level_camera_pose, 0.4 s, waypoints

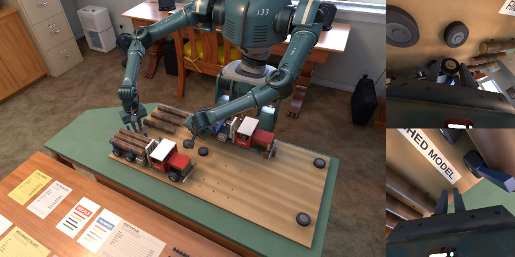R -313 821 865, 0 100 0, -86 0 -51, 15. L -40 795 802, -15 81 56, -79 -44 43, 43. Base. Camera 845, -4 69 72, 100 6 0
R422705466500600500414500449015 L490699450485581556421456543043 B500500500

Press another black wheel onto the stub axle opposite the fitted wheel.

R422709467501600500414500448016 L489699449488580559421456544031 B499500500
